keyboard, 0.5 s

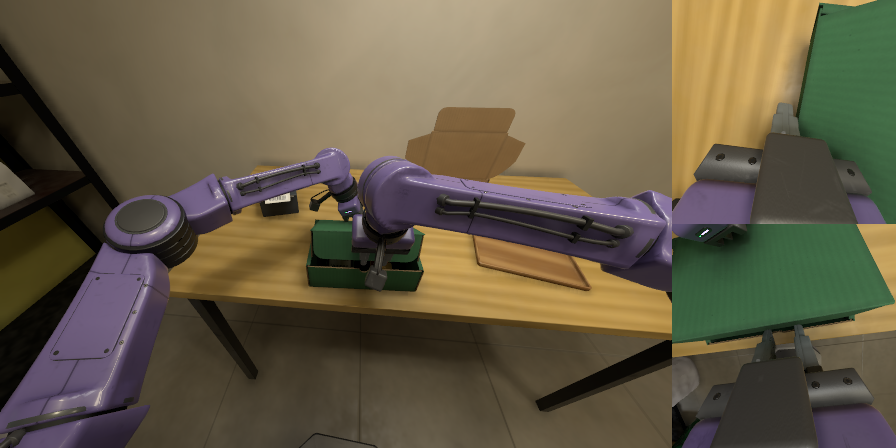R 76 343 307, 2 94 33, 100 0 -6, 30. L 79 407 492, 43 89 14, -5 18 -98, 0. Base. Head 9 40. Camera 461, 0 64 77, 100 0 0

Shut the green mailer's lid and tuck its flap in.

R> f13 s3 k8 j1 L> f5 w4 i4
